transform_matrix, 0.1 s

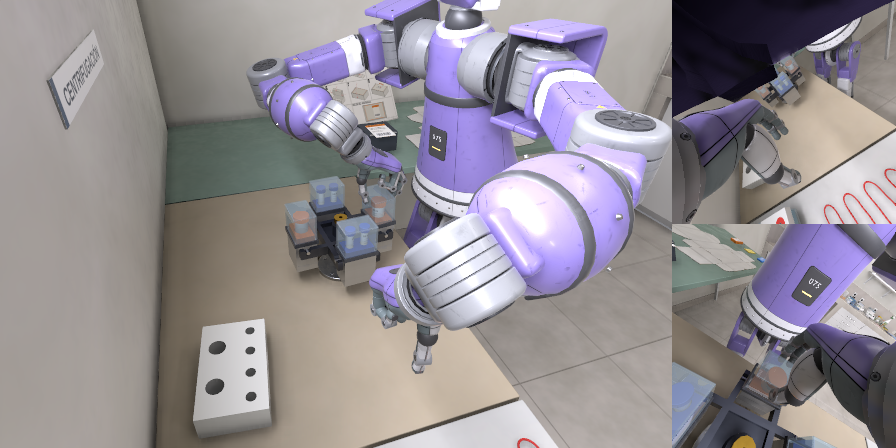R 200 -7 182, -7 -4 -100, -97 23 6, 43, tips 15 17 124, 24 75 126, 6 75 125, -10 42 56. L 467 370 251, 0 0 -100, 34 94 0, 61, tips 15 -9 124, 24 -84 125, 6 -84 126, -10 -40 66. Base. Camera 733 610 657, -46 -68 -56, -83 56 0
right matrix: -0.223 -0.972 -0.072 0.200 -0.973 0.226 -0.037 -0.007 0.052 0.062 -0.997 0.182; gripper: 0.043; thumb: 0.015 0.017 0.124; index: 0.024 0.075 0.126; middle: 0.006 0.075 0.125; ring: -0.010 0.042 0.056
left matrix: -0.939 0.344 0.001 0.467 0.344 0.939 0.004 0.370 0.000 0.005 -1.000 0.251; gripper: 0.061; thumb: 0.015 -0.009 0.124; index: 0.024 -0.084 0.125; middle: 0.006 -0.084 0.126; ring: -0.010 -0.040 0.066
base: 0.000 0.000 0.000

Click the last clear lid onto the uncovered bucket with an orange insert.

right matrix: -0.225 -0.974 -0.015 0.196 -0.974 0.226 -0.013 -0.008 0.016 0.012 -1.000 0.178; gripper: 0.029; thumb: 0.017 0.043 0.118; index: 0.023 0.062 0.123; middle: 0.005 0.062 0.122
left matrix: -0.939 0.344 0.001 0.467 0.344 0.939 0.004 0.370 0.001 0.005 -1.000 0.251; thumb: 0.015 -0.008 0.124; index: 0.024 -0.085 0.125; ring: -0.010 -0.041 0.065
